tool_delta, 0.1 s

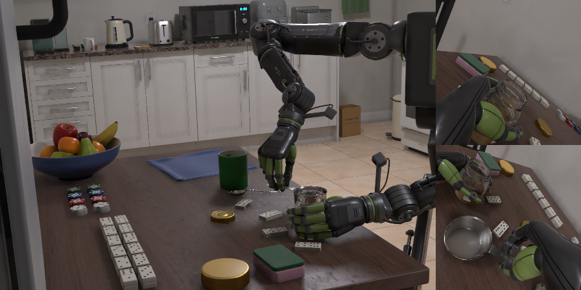R 138 450 1427, 1 100 1, -63 1 -78, 14, tips 15 32 124, 24 61 125, 6 61 125, -10 40 62, -21 39 57. L 154 459 1253, -88 19 44, 47 13 87, 43, tips 15 -12 126, 21 -75 124, 4 -66 126, -12 -72 122, -27 -79 109. Camera 507, -1 24 97, 100 4 0

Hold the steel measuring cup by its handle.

R500500500500500500486t501510497i499496499m500495498r500500496l501501498 L500500500500500499485t500467496i499517498m500508497r501506498l502506500
